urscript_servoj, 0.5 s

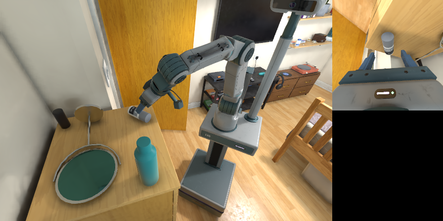R joints 3 15 -20 77 -28 80 -104, 504 -274 90, -6 -56 -83, 100 -10 -1, 76. Torso joints 615. Camera 902 44 481, -66 -38 -64, -48 88 -2
servoj([0.0448, 0.2608, -0.3546, 1.3437, -0.4922, 1.3956, -1.8086])
rq_move(78)
set_torso([0.615])

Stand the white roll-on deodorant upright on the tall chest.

servoj([0.0803, 0.2794, -0.3663, 1.4182, -0.4979, 1.2819, -1.8024])
